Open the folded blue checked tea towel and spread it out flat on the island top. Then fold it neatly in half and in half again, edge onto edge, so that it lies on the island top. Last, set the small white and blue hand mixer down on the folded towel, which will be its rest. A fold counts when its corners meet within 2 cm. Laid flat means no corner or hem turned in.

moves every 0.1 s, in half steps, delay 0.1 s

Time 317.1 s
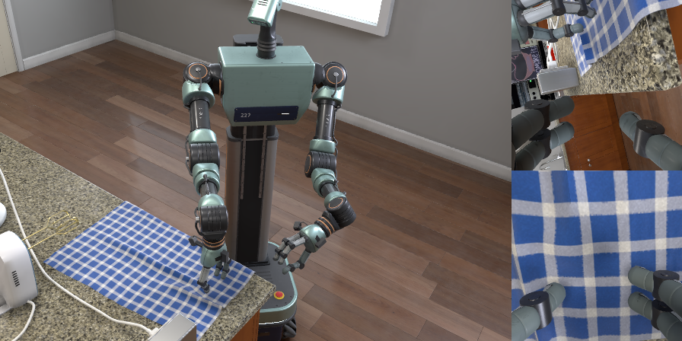C534 R488780515501600502552498585050t500466645i512533647m488533647e475726593 L537766521427540444541590511036t500527645i512474647m488474647e574754633

hold
hold
hold
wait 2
R498502505
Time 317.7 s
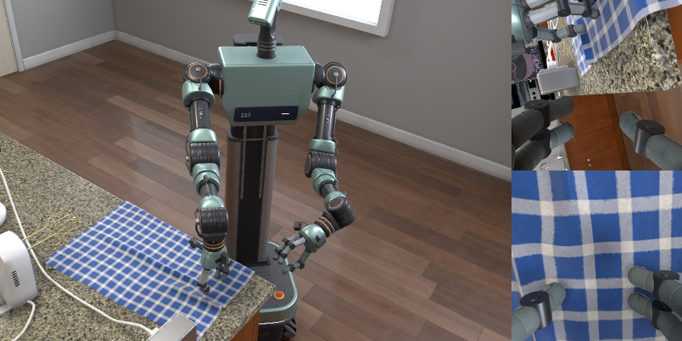C534 R488781515501600502552498585050t500466645i512533647m488533647e475725593 L537766521427540444541590511036t500527645i512474647m488474647e574754633

R499506507497500499500
R501508506
R500508504
R500508504
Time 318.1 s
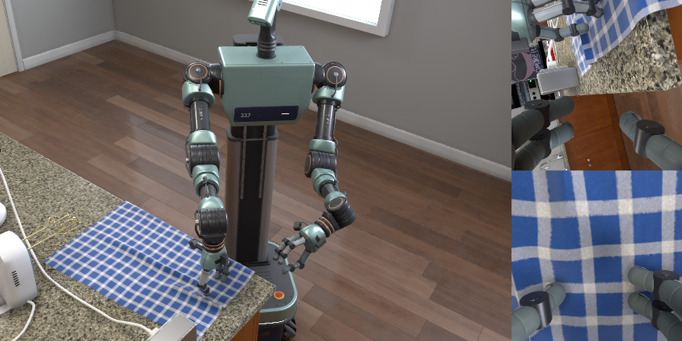C534 R488783515502600501552498585050t500466645i512533647m488533647e475727594 L537766521427540444541590511036t500527645i512474647m488474647e574754633

R500498504
hold
hold
hold
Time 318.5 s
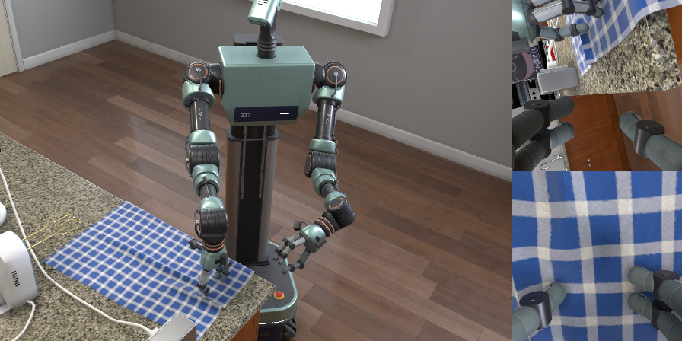C534 R488783515502600501552498585050t500466645i512533647m488533646e475727594 L537766521427540444541590511036t500527645i512474647m488474647e574754633

hold
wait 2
R499502503
R499504503
R499506503
